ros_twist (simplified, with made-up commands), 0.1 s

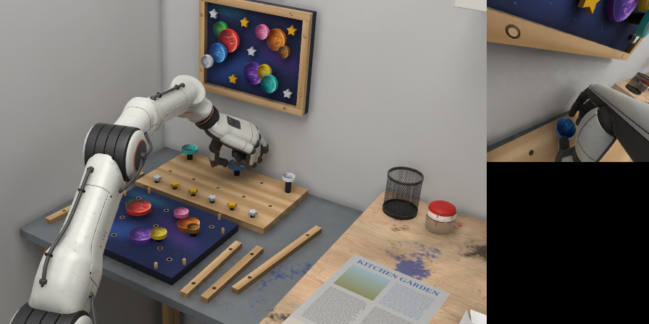R 882 175 53, 24 13 -96, 62 -78 5, 31, tips 22 30 158, 23 103 160, 9 61 105, -14 57 94, -30 55 85. Base. Camera -470 -688 886, 75 47 -46, 55 -84 3

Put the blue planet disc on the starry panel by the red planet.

twist: {linear: {x: 0.001, y: 0.004, z: -0.006}, angular: {x: 0.00, y: 0.00, z: 0.00}}
gripper: {position: 0.030}
thumb: {thumb_x: 0.000, thumb_y: 0.000, thumb_z: 0.000}
index: {index_x: 0.000, index_y: 0.000, index_z: 0.000}
middle: {middle_x: 0.000, middle_y: 0.000, middle_z: 0.000}
ring: {ring_x: 0.000, ring_y: 0.000, ring_z: 0.000}
little: {little_x: 0.000, little_y: 0.000, little_z: 0.000}
cmd_vel: {linear: {x: 0.000, y: 0.000}, angular: {z: 0.00}}
